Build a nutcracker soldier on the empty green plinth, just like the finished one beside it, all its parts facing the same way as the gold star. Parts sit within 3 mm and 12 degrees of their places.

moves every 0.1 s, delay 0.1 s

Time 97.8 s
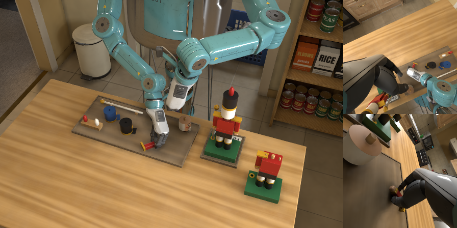C547 R484763462472595487542500409007t515530624i516560626m507543574e441694542 L499697454489572569518434572015t515474624i515432625m507457574e571652478

Rt499500500i501497499
Rt500505498i501493497m500500499
Rt501510497i502488496m500500497
Rt502514496i502487496
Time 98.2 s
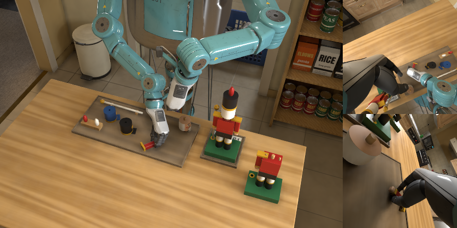C547 R484763462472595487542500409005t515530624i516557625m507543573e441694542 L499697454489572569518434572015t515474624i515432625m507457574e571652478

Rt501509498i501492498m500500497
Rt501505499i500496499m500500497
Rm500500497
Rm500500497
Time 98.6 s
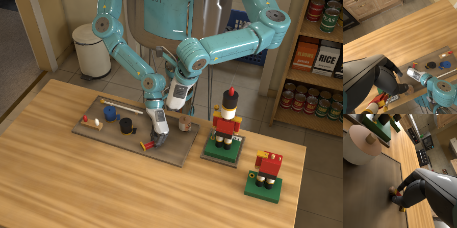C547 R484763462472595487542500409005t515530624i516557626m507543569e441694542 L499697454489572569518434573015t515474624i515432625m507457574e571652478

R500499500m500500497 L499499500501500500500
R499490501 L492496502
R499477502499498501500 L483491505503499500500
R497462508496490505500 L470486511507498499500
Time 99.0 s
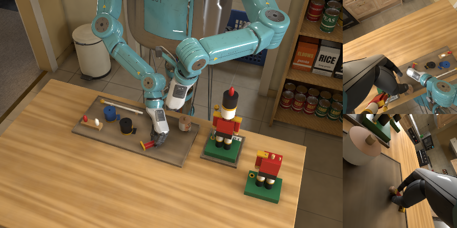C547 R484760463471595486542500409005t516530624i516557626m507544566e438693542 L497696455489571570518433572015t515474624i515432625m507457574e567651478

R494452515493483509500e460483498 L461483516511497498500
R492448520491479511500t501506498i501494498m500501499 L457484520513496498500
R491449522490477512500t501508498i501493497m500501498 L459487522513496499500
R491452523488476512500t501509498i501492497 L469492519509497499500
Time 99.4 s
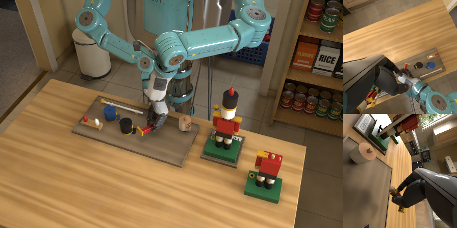C547 R481740468465588468564497423005t516530624i516557626m507544566e420685542 L481689462487559580513421560015t515474624i515432625m507457574e550649478

R491453523487475511500t501510497i502491496m500501498 L480496514
R491453524486475509500t501511497i502489497e458471511 L490499508
R490452524485476507500t501513496i502488496e459468515 L497500503500500501500
R489451524486477506500m500500499
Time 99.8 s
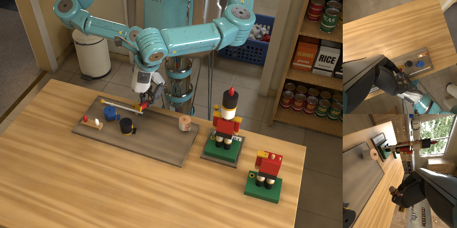C547 R477718478470573439588495452005t516531624i516557626m507545564e402674548 L473687468486554583512418556015t515474624i515432625m507457574e545649479

R490452523487480504500
R492462518491486502500t501512497
R494474512495493501500
R498487505t501510497i502490496
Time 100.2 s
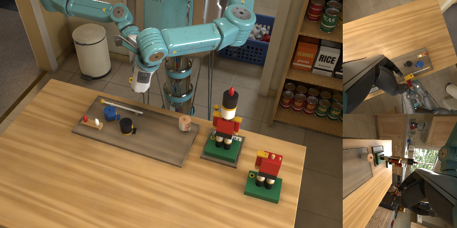C547 R474700486484561422597494476005t516531624i516557626m507545563e390663555 L473687468486554583512418556015t515474624i515432625m507457574e546649479

Rt501506499i501494498
Rt500505499i500495499m500500501
R500500500
Rm500499502 L500500501
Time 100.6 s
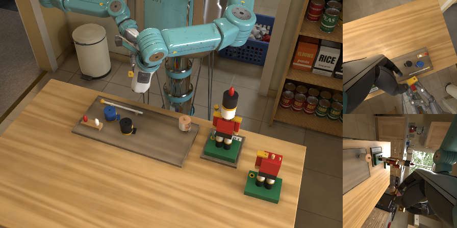C547 R474698486485560421597494477006t516531624i516558626m507545563e390663555 L473687467486554583512418556015t515474624i515432625m507457574e546649479

Ri501494498 L498505506501501498500
L497510512502501497500
L496512516502501498500
L497511516
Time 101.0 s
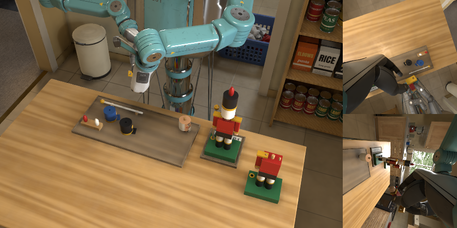C547 R473698486485560421597494477005t516531624i516558626m507544565e390663555 L472690471488553584511417554015t515474624i515432625m507457574e545652479

R500500500 L498510515501500499500
L499508512
L499505507
hold
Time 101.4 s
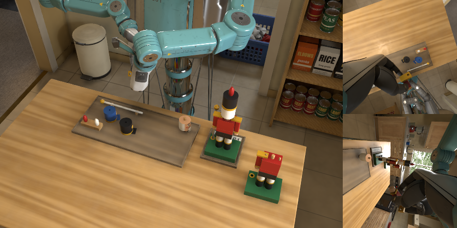C547 R473698487485560421597494477005t516531624i516558626m507544565e390663555 L472694477489552584510416553015t515474624i515432625m507457574e546654479

hold
L500500500t501498500i500503500
L500500501t501496500i500505500
Lt500496500
Lt500497500i500505500
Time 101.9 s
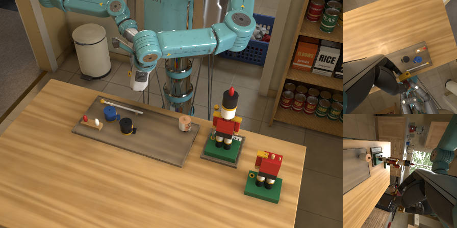C547 R473698486485560421597494477005t516531624i516558626m507544565e390663555 L472694477489552584510416553011t515472624i516435626m507457574e547654479

Lt500497500i500505500
Lt500497500i500505500
Lt500501500i500501499
Lt500496499i501505498
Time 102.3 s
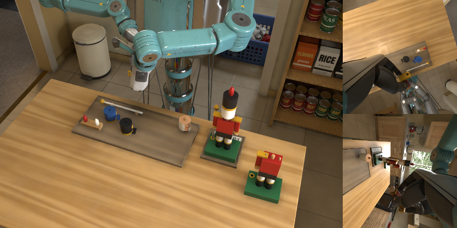C547 R473698487485560421597494477005t516531624i516558626m507544565e390663555 L472694477489552584510416553007t515469624i515439626m507457574e547654479

Lt501491498i502510497m500500497
Lt501487496i502512496
Lm500500497
Lt501487496i502512496m500500497
